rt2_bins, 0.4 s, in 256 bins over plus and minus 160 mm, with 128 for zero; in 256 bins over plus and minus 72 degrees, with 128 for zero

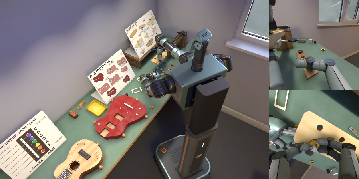R 664 -91 140, 0 0 -100, 88 -48 0, 15, tips 0 -17 129, 12 15 131, -12 15 130. L 568 -107 81, 9 -99 -5, -99 -9 -9, 57, tips 0 -28 107, 12 -104 128, -12 -100 131. Base. Camera -714 689 1497, 63 -23 -74, -41 -91 -6

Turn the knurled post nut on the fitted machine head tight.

0 129 128 128 128 128 42 255 128 127 129 128 130 129 128 128 128 128 128 128 128 128 128 138 128 128 128 128 128 128 128 128 128 128 128 128
